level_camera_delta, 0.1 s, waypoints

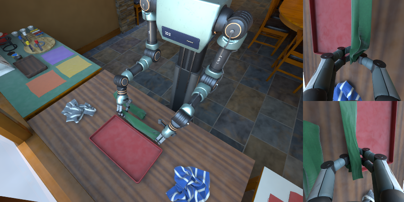R -186 854 560, 1 89 -46, -58 -38 -73, 0, tips 0 -8 144, 12 10 145, -12 9 145. L 47 854 375, -44 89 -11, 57 38 73, 0, tips 0 7 144, 12 -9 146, -12 -8 146. Base. Camera 1724, 0 78 62, 100 0 0

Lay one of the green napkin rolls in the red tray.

R500500499500500500501t500505497i500496498m500495498 L500500500501500499501t500494498i500505498m500505498 B503497500
